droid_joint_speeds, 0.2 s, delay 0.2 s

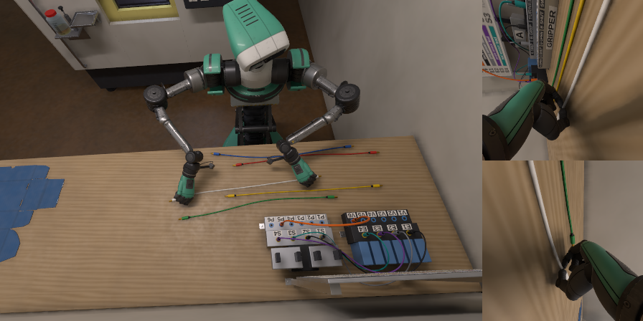R joints 119 60 -114 100 -140 64 -151, 646 -376 2, 16 -66 -73, 97 24 0, 0, tips 18 38 106, 19 54 108, 6 44 71, -10 40 63, -21 39 57. L joints 120 35 -114 104 51 -98 61, 577 227 2, -7 68 -73, -99 -11 -1, 0, tips 18 -38 106, 19 -53 108, 6 -44 71, -10 -40 63, -21 -39 57. Torso joints 157. Base. Camera 967 -60 1003, -45 -3 -89, 3 100 -5

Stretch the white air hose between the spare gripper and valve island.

[0.16, 0.18, 0.29, 0.00, 0.79, -0.01, -0.09, 1.00, 0.000, 0.000, 0.000, 0.000, 0.000, 0.000, 0.000, 0.000, -0.014, 0.000, 0.000, -0.013, -0.003, -0.002, -0.006, 0.12, 0.44, 0.39, 0.28, 0.35, 0.27, 0.05, 1.00, -0.001, 0.014, 0.012, -0.001, -0.013, 0.012, 0.000, 0.000, -0.014, 0.000, 0.000, -0.007, -0.001, -0.001, -0.006, 0.000, 0.000, 0.000, 0.00]
